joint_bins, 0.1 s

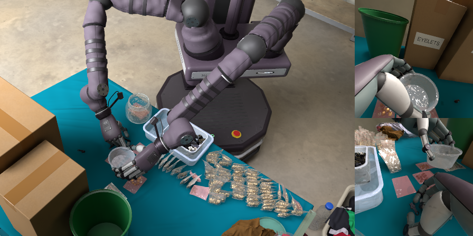R joints -70 -64 -119 110 -31 28 -43, 333 -468 -3, -2 52 -86, 100 5 0, 11, tips 16 22 122, 16 62 123, 6 35 80, -9 32 70, -22 31 63. L joints -42 94 10 62 -44 -15 70, 481 -502 90, -39 -66 -64, -87 50 0, 83, tips 15 7 140, 21 -92 140, 4 -91 141, -12 -87 136, -28 -90 120. Torso joints 268. Camera 1230 -525 1210, -63 17 -76, 16 98 9

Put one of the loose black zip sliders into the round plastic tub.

128 128 128 128 128 128 128 8 128 128 128 128 128 128 128 128 128 128 128 128 128 128 128 128 128 128 128 128 128 128 153 128 128 128 128 128 128 128 128 128 128 128 128 128 128 128 128
